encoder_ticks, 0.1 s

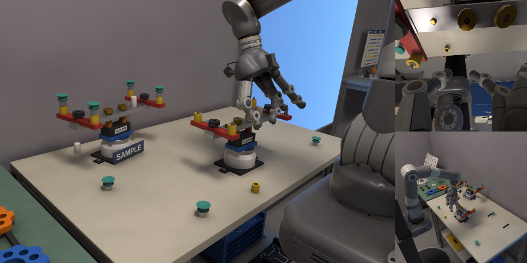R joints 95 14 93 120 -45 100 72, 355 -68 181, -36 -1 -93, -10 -99 5, 36, tips 0 -31 176, 30 122 159, 0 28 178, -30 122 159. Torso joints 679. Base. Camera -74 634 428, 64 -68 -34, -71 -70 6
3126,2212,3111,3412,1532,3186,2864,36,0,-31,176,30,122,159,0,28,178,-30,122,159,679,0,0,2048

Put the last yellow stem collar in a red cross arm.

3116,2207,3043,3428,1603,3142,2993,36,0,-31,176,30,125,157,0,29,178,-30,126,155,680,0,0,2048
